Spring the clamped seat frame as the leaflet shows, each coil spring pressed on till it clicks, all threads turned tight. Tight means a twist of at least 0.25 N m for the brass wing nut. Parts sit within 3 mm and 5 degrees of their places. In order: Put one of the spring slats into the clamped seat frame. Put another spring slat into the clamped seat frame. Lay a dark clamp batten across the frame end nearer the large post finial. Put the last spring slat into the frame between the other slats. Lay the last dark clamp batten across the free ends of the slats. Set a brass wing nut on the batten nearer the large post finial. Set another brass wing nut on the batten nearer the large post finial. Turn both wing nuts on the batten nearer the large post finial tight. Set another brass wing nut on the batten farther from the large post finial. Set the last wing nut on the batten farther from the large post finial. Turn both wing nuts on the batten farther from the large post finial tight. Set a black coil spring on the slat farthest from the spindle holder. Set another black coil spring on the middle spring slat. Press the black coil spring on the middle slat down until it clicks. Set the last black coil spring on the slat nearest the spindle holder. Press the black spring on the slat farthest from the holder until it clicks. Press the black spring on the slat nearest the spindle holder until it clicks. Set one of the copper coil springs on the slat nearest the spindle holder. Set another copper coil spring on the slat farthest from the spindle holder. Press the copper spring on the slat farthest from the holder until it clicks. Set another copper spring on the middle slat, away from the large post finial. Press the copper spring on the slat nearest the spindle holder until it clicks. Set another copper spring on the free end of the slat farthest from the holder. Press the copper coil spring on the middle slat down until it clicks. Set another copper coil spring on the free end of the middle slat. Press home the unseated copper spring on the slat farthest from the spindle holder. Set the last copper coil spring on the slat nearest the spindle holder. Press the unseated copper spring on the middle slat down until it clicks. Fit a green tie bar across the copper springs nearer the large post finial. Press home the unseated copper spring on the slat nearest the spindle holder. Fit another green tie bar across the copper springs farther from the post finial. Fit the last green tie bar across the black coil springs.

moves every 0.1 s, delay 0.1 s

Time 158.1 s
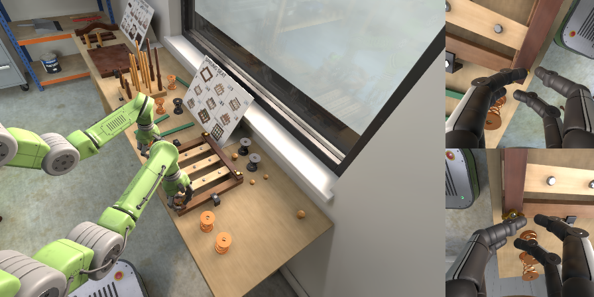C549 R481708362521598494576488564009t518503641i518529647m482498639r482471647e442642292 L440709419500600500441500419010t518529646i518503639m482471647r482498639e392646359

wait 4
L500499498
R500499499
hold
hold
R500499499501481512500
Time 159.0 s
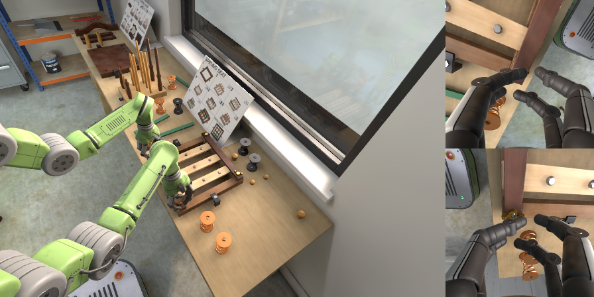C549 R481708362521598494576488564009t518503641i518529647m482498639r482471647e442642292 L440709419500600500441500419010t518529646i518503639m482471647r482498639e392647358

R500500499501462522500 L500501499
R501499499501451519500 L500507499
R499500499500450508500 L500513499500502501500
R498500499500450501500 L499512499500512500500
R497500500500451500500 L499506499500524500500
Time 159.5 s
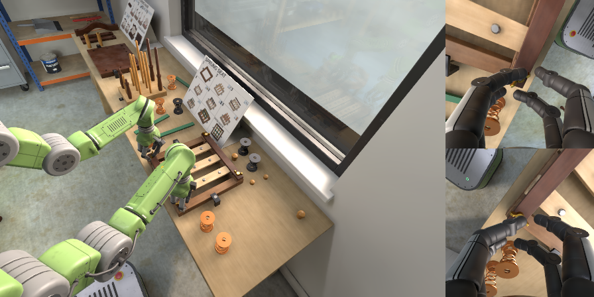C549 R480709362500600500509500600009t518503641i518529647m482498639r482471647e446641292 L440714419500600500436500423010t518529646i518503639m482471647r482498639e392647359

R497500499500451500500 L499501498500537500500
R497500499500450500500 L500499498500546500500
R498500499500450499500 L500499499500550500500i500501499
R498500499500450500500 L500500499500551500500i500502498r500498500
R498500500500451500500 L500500499500551500500i500504496r500497499
